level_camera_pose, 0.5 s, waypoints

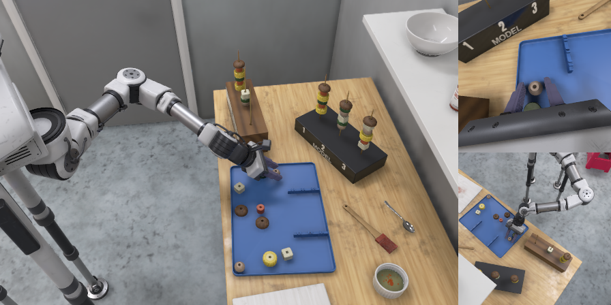R 94 1019 831, 70 71 11, 17 0 -99, 39. Base. Camera 1044, -4 74 67, 100 5 0
R524755458570571511517500401039 B500500500

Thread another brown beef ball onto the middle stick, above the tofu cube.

R524755458570571512517500401032
